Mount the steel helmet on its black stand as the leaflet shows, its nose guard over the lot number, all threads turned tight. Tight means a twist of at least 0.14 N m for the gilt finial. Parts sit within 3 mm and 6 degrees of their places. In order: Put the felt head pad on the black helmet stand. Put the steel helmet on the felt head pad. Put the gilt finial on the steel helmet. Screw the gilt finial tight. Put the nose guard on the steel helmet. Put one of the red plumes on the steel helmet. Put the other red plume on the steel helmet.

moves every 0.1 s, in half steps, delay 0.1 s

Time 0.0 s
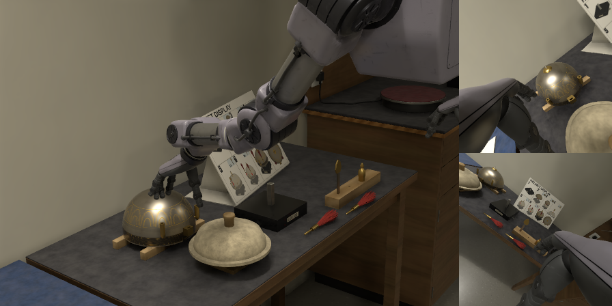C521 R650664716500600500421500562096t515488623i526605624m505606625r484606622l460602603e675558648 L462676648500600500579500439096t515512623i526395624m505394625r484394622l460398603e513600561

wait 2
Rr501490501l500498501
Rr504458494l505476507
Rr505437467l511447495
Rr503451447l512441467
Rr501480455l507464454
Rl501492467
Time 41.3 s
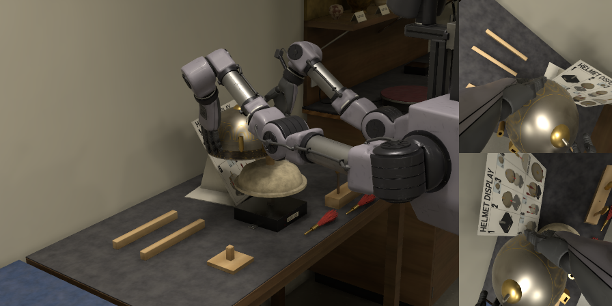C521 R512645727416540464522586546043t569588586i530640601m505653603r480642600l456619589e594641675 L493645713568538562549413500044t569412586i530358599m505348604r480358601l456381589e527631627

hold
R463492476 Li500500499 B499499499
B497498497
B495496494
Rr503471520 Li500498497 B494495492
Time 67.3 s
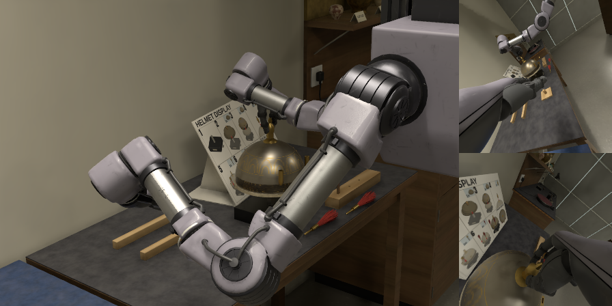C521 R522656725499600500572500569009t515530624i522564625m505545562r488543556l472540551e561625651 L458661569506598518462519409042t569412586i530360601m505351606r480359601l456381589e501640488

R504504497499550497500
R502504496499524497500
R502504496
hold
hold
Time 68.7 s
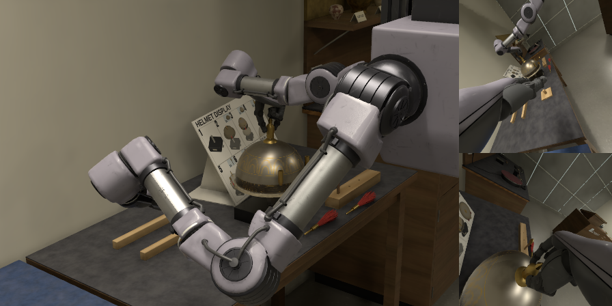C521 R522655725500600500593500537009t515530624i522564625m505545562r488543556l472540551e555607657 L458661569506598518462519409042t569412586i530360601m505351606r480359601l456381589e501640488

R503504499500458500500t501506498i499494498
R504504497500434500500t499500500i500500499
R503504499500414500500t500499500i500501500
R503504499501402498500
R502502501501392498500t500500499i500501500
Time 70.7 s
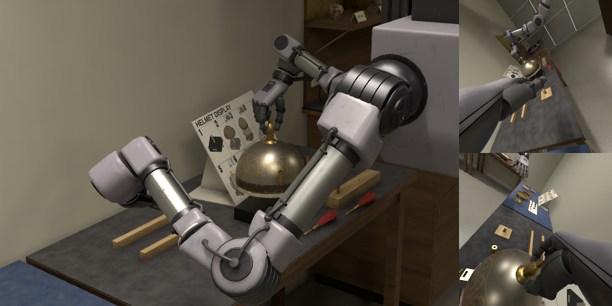C521 R522656725500600500421500438018t515523624i522569625m505544574r489540565l473538559e581617676 L458661569506598518462519409042t569412586i530360601m505351606r480359601l456381589e501640488

hold
R500500500501498498500
hold
R500500500
hold
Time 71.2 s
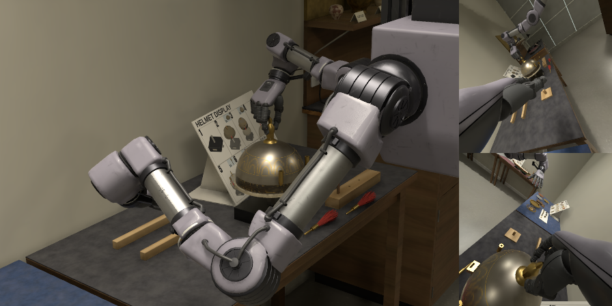C521 R522656725500600500431500428018t515523624i522569625m505544574r489540565l473538559e577610677 L458661569506598518462519409042t569412586i530360601m505351606r480359601l456381589e501640488

hold
R500500500500508500500t500501500r500500501
R501500498500520500500t500505500i499496500
R504502497500546500500
R503502499500572500500t500505500i499496500
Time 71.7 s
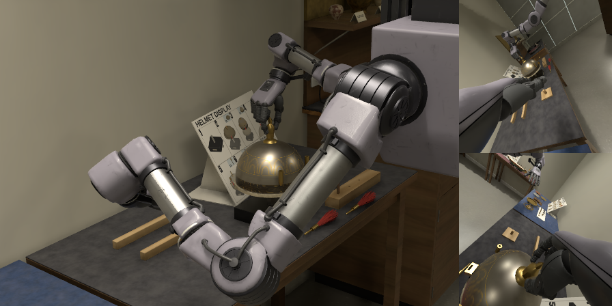C521 R522656725500600500426500433016t515525624i522568625m505544574r489540566l473538559e579614676 L458661569506598518462519409042t569412586i530360601m505351606r480359601l456381589e501640488

R503502499500586500500t500504500i499496500
R503502499499598502500t501500500i500499500
R503502499501608503500t501507498i499493498m500500499r500500499l500500499
R501502498502610501500t502516495i499485495m500500497r500500497l500500497
R498502499500612500500t502521493i498480492
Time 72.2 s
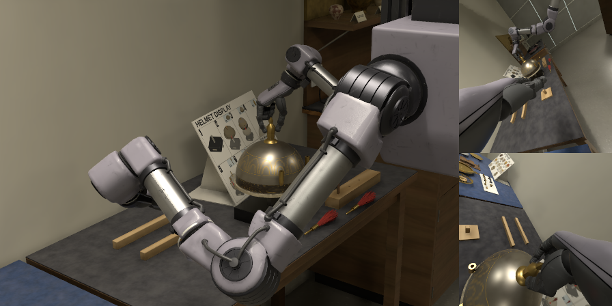C521 R522656725500600500401500510011t515528624i522565626m505544574r489540566l473538559e592638666 L458661569506598518462519409042t569412586i530360601m505351606r480359601l456381589e501640488

R500500500500612500500m500500497r500500497l500500498
R502500501503612499500t503521493m500500497r500500497l500500498
R500500500504612497500t504521493i498481493m500500497r500500497l500500498
R498500499502608496500m500500497r500500497l500500498
R498500499502612496500
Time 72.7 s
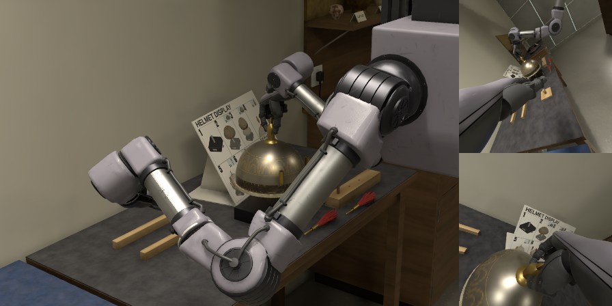C521 R523656725499600499458501591009t513530624i522563625m505545569r489540561l473538555e581645649 L458661569506598517462518409042t569412586i530360601m505351606r480359601l456381589e501640488

R498500499502612496500m500500497r500501497l500501498
R498500499502612496500
R498500499502608496500t505520494m500500497l500501498
R498500499501604498500t506520494m500500497r500501499
R498500499501592498500
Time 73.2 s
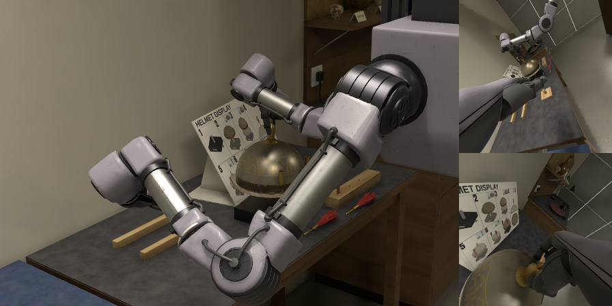C521 R522656724499600500558501582009t512530624i522564625m505545565r488541557l473539552e564630649 L458661569506598517462518409042t569412586i530360601m505351606r480359601l456381589e501640488

R500500500499570497500r500502499l500501499
R502500501499544497500
R503500499500524500500
Rt506517495i499483494
Rt505510498i499489497
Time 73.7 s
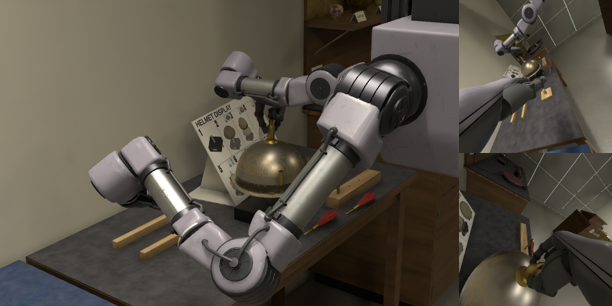C521 R522656724500600500593500537009t513530624i522564625m505545563r488543556l472540551e555607656 L458661569506598518462519409042t569412586i530360601m505351606r480359601l456381589e501640488

Rt504508498i499491497
R500500500500494500500t502506499i499493498
R500500500500478500500t500502499i500498499
R500500500500458500500t499501500i500500499
R502500501500432500500t499500500i500501500
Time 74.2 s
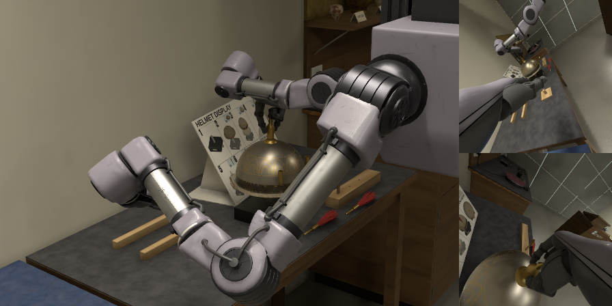C521 R522656724500600500590500544011t515529624i522565625m505545563r488543556l472540551e556612655 L458661569506598518462519409042t569412586i530360601m505351606r480359601l456381589e501640488

R502500501500412500500
R503502499501400498500t499500499i500501500
R502502501502394501500t499497499i500503500
R501500503502392501500t499496499
R501500503500390500500t500497500
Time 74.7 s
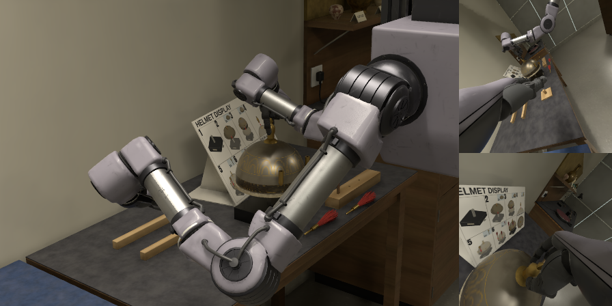C521 R522656724500600499530501596014t514527624i522567625m505545563r488543556l472540551e568637646 L458661569506598518462519409042t569412586i530360601m505351606r480359601l456381589e501640488

R501500503500388500500m500499505r500498504l500499504
R499498502499388502500t501499501i500501500m500498507r500499505l501498505
R498498504499390502500m500499507r500499505l501498506
R498498504499390502500m500500506r500499505l500499504
R497500501498390504500t501500500r500499505l500500503
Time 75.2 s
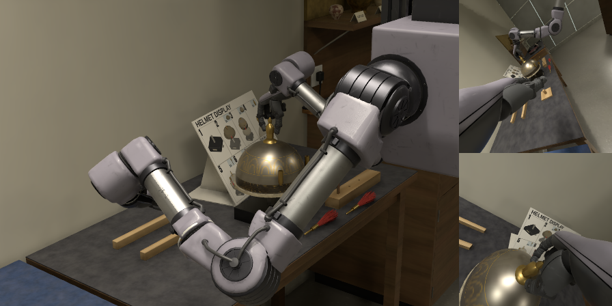C521 R522656725502600501432501573018t514523624i522569625m505543570r488542561l473538556e585645653 L458661569506598518462519409042t569412586i530360601m505351606r480359601l456381589e501640488

R497500501496390503500r500499504
R499498502496390503500m500500502
R499498502496392503500
R497498501497402501500m500501501
R497498501497416501500
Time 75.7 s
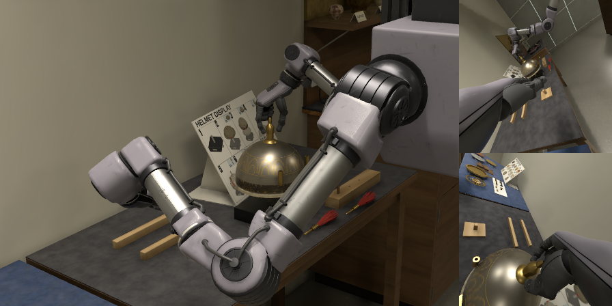C521 R522656725500600501402501478018t515523624i522570625m505543574r489540566l473538559e589632671 L459661569506598518462519409042t569412586i530360601m505351606r480359601l456381589e501640488

R498498499497426501500
R499498497500446500500
R499498497500474500500
R501500498500490500500
hold
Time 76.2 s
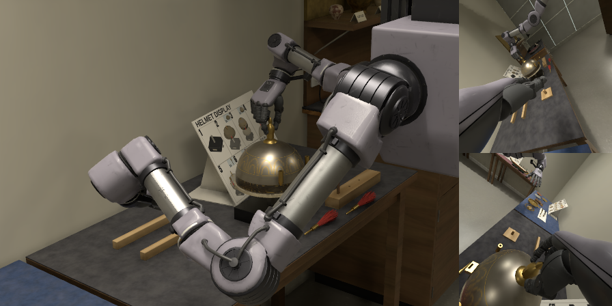C521 R521656725499600500430500429018t515523624i522570625m505544574r489540566l473538559e577611677 L458661569506598518462519409042t569412586i530360601m505351606r480359601l456381589e501640488

hold
hold
hold
R502500501500508500500t500503500i500498500
R503500499500520500500t500505500i500496500
R505502498500546500500i500496500
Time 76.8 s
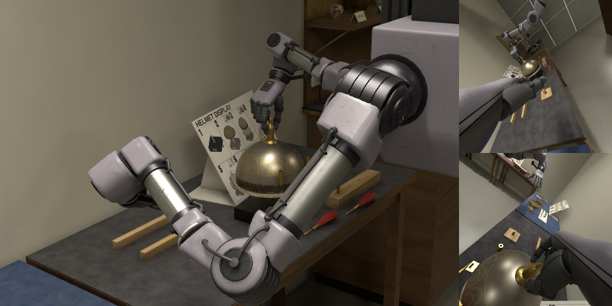C521 R521656725499600500429500429018t515524624i522569625m505544574r489540566l473538559e578612677 L458661569506598518462519409042t569412586i530360601m505351606r480359601l456381589e501640488

R503502499500572500500t500504500i500496500
R503502499500588500500t500504500i500501500
R501502498500600500500t500502499i500498499
R501502498499608502500t501510497i499489497m500499498r500500498l500500499
R501502498499610502500t502516495i498481494m500500497r500500497l500500497
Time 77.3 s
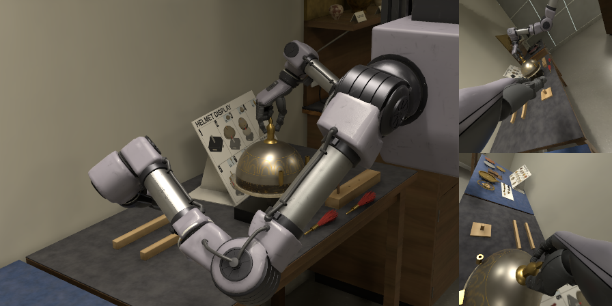C521 R522656725501600501400501490011t515529624i522567625m505544574r489540566l473538559e591634669 L458661569506598518462519409042t569412586i530360601m505351606r480359601l456381589e501640488

R500500500502612501500t503520494i498479493m500500497r500500497
R500500500503610499500m500500497r500500497l500500498
R500500500501610498500t505520494m500500497r500500497l500500498
R500500500501612498500t506520493m500500497r500500497l500500498
R498502499501612498500m500500497r500500497l500500498
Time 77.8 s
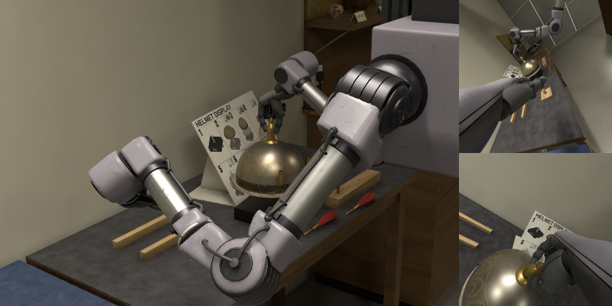C521 R523656725500600499441500581009t512530624i522564625m505544570r489540561l473538556e584645652 L458661569506598517462518409042t569412586i530360601m505351606r480359601l456381589e501640488

R498502499501610498500
R498500499502610496500m500500497r500501498l500501498
R496500498502610496500
R496500498501608498500t506520494m500500497r500501498l500501498
R498500499499600497500
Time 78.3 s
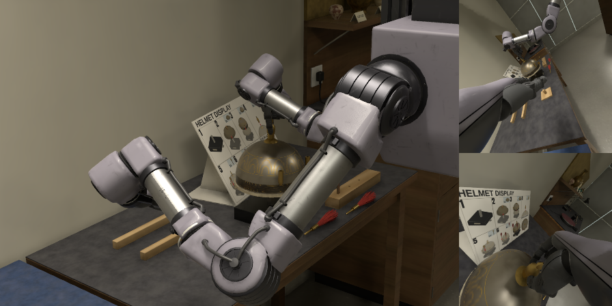C521 R522656725499600500541501591009t513530624i522564625m505544565r488541558l473539553e567635647 L458661569506598517462518409042t569412586i530360601m505351606r480359601l456381589e501640488

R498500499499590497500
R498500499499570497500m500501499r500502499l500501499
R501500498501548498500
R503500499500524500500
hold
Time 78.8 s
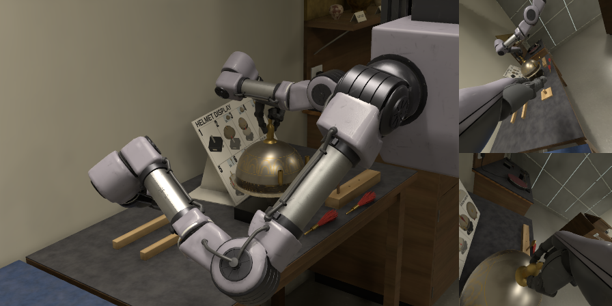C521 R522656724500600500591500540009t513530624i522564625m505545563r488543556l472540551e556610656 L458661569506598518462519409042t569412586i530360601m505351606r480359601l456381589e501640488

hold
R500500500500496500500t506519494
R500500500500480500500t503509498i499491497
R500500500500460500500t499500500i500500501
R500500500500434500500t499500500i500501500
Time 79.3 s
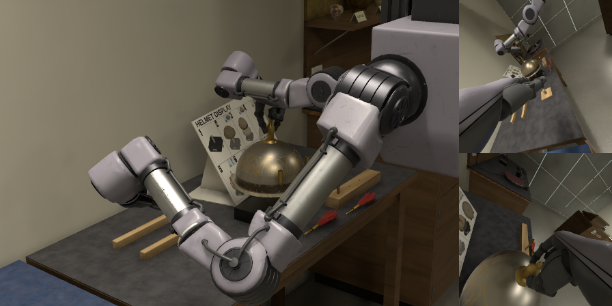C521 R522656725500600500590500543010t515530624i522564625m505545563r488543555l472540551e556611655 L458661569506598518462519409042t569412586i530360601m505351606r480359601l456381589e501640488

R502500501500414500500t499500500
R503500499501402498500t500500499i500500499
R502500501502394501500t500499500i500501500
R501500503502390501500t500496500i501504500
R503500504502390501500i500503500
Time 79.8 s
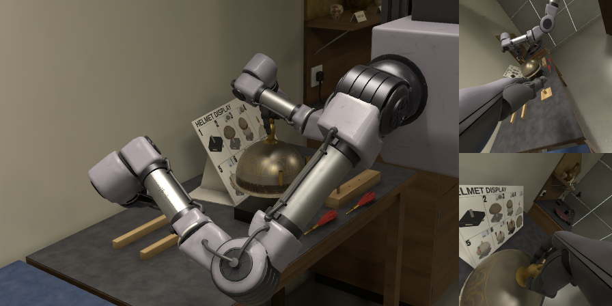C521 R522656724500600499531501595013t514527624i522566625m505545563r488543555l472540551e568636647 L458661569506598518462519409042t569412586i530360601m505351606r480359601l456381589e501640488

R501500503500390500500t500497500m500499502r500499502l500499501
R499500502499390502500t501499500m500499506r500499505l500499504
R499498502499390502500t501499500i500501500m500498507r500499505l500499504
R499498502499388502500m500499507r500499505l500499505
R499500502499392502500m500500505r500499505l500499505
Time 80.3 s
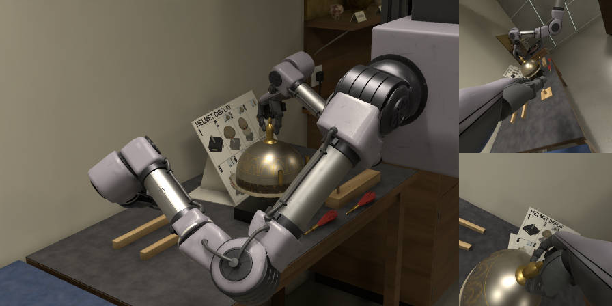C521 R522656725501600501433500574017t514524624i522569625m505543568r488542560l473539554e585645653 L458661569506598518462519409042t569412586i530360601m505351606r480359601l456381589e501640488

R497500501496390503500m500501504r500499504
R497498501496390503500r500499503
R499498502496390503500
R499498502497402501500
R497498501497416501500
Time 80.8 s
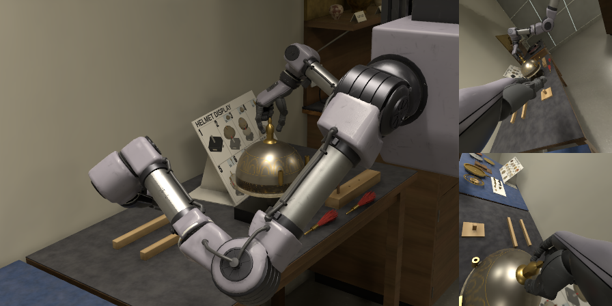C521 R522656725501600501402501480018t514523624i523570625m505544574r489540566l473538559e590632671 L458661569506598518462519409042t569412586i530360601m505351606r480359601l456381589e501640488

R498498499497424501500
R498498499500446500500
R499498497500472500500
R501500498500490500500
hold
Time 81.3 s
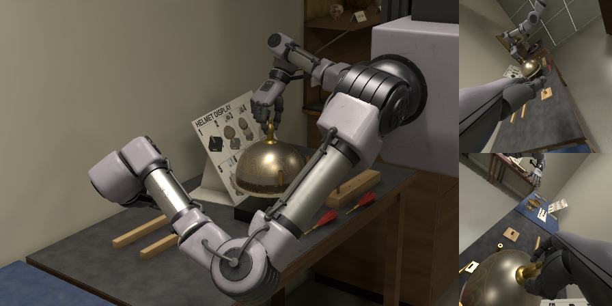C521 R521656725500600500430500429018t514523624i523570625m505544574r489540566l473538559e577611677 L458661569506598518462519409042t569412586i530360601m505351606r480359601l456381589e501640488

hold
hold
hold
R501500498500506500500t501503500i500498500l500500501
R503500499500520500500t501505500i500496500
R504502500500546500500i499496500
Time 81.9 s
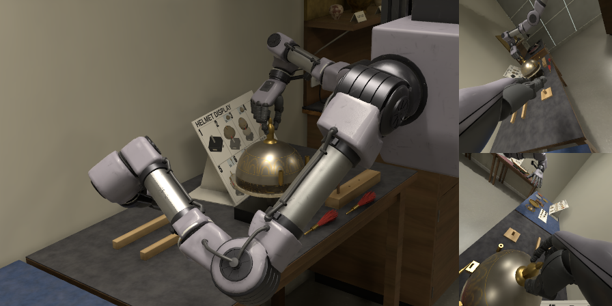C521 R521656725500600500429500429017t515524624i522569625m505544574r489540566l473538559e578612677 L458661569506598518462519409042t569412586i530360601m505351606r480359601l456381589e501640488

R503502499500572500500t500504500i500495500
R502502496500586500500t500503500i500501500
R501502498500598500500t500501499i500498499
R502502501499606502500t501509498i499489497m500500498r500500499l500500498
R501500498501610503500t502516495i499481494m500500497r500500497
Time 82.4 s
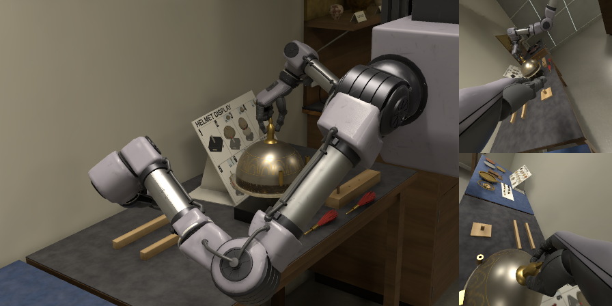C521 R522656725501600500401501490012t515529624i522567626m505544574r489540566l473538560e591634669 L458661569506598518462519409042t569412586i530360601m505351606r480359601l456381589e501640488

R501500498502610501500t503520494i499480493m500500497l500500497
R500500500500610500500t504521494i498480493m500500497r500500497
R499500502501612498500m500500497r500500497l500500498
R498500499501610498500m500500497l500500498
R499500497501612498500m500500497r500500497l500500498
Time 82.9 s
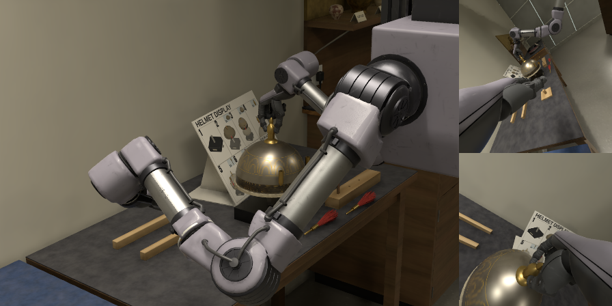C521 R523656725499600499441500581009t513530624i522564625m505544569r489540562l473538556e585645652 L458661569506598517462518409042t569412586i530360601m505351606r480359601l456381589e501640488

R498502499502608496500
R496502498502608496500t506520493i498480492m500500497r500501497l500501498
R496500498500610496500
R498500499499608497500m500500497r500501498l500501498
R498500499501604498500
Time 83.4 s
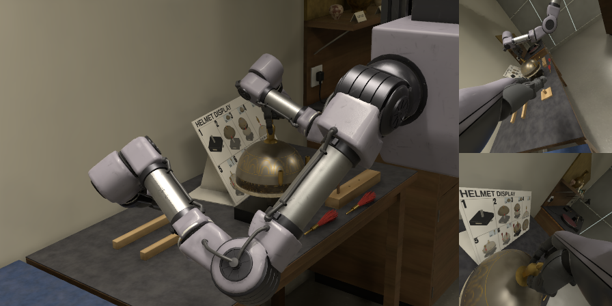C521 R522656724499600499539501592009t513530624i522564625m505544565r488541557l473539553e567635647 L458661569506598517462518409042t569412586i530360601m505351606r480359601l456381589e501640488

R498500499501590498500
R498500499499570497500t506520493m500501499r500501499l500501499
R500500500499546497500
R503500499500522500500
Rt506517495i498483494
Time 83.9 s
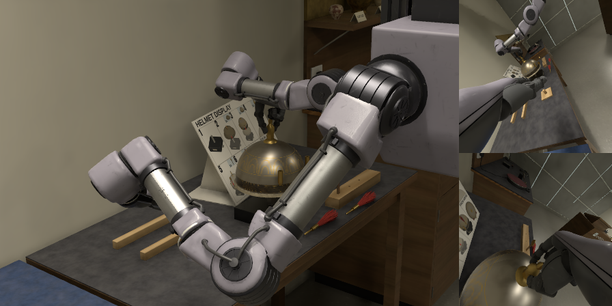C521 R522656725500600500592500540009t513530624i522564625m505545563r488542556l472540551e556609656 L458661569506598518462519409042t569412586i530360601m505351606r480359601l456381589e501640488

Rt506510497i499489496r500501500
R500500500t505508498i499491497
hold
hold
hold
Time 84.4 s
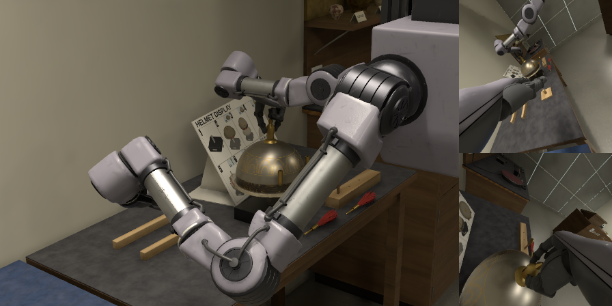C521 R522656724500600500593500538011t516529624i522564625m505545563r488543556l472540551e555608656 L458661569506598518462519409042t569412586i530360601m505351606r480359601l456381589e501640488

R498500499
hold
hold
R500500500500498500500t501509498i499492498
R500500500500482500500t501504499i500496499
R500498500500460500500t501500500i500500499
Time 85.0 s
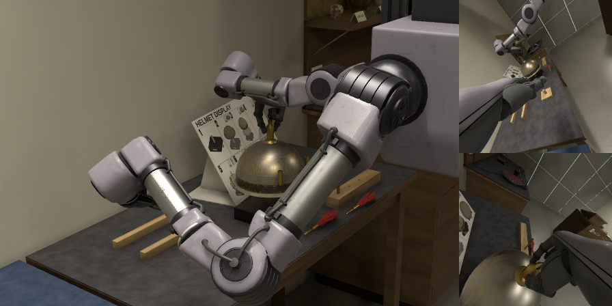C521 R522656724500600500592500538011t516529624i522564625m505545563r488543556l472540551e555608656 L458661569506598518462519409042t569412586i530360601m505351606r480359601l456381589e501640488

R502500501500434500500t500499500i500501500
R502500501500414500500
R503500499500404500500t499499500i500501500
R502502501500394500500t500498500i500501500
R502500501502392501500t500497500i500503500
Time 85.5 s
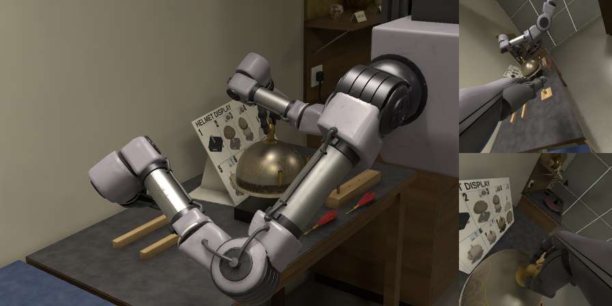C521 R522656724500600499549501587013t516527624i522566626m505545563r488543556l472540551e565632648 L458661569506598518462519409042t569412586i530360601m505351606r480359601l456381589e501640488

R501500503502390501500
R501500503500388500500i500501500
R499500502500390500500t499499500m500499505r500498504l500499504
R498498504499390502500m500499506r500499505l501498505
R499498502498392504500i500501500m500500506r500499505l501498506
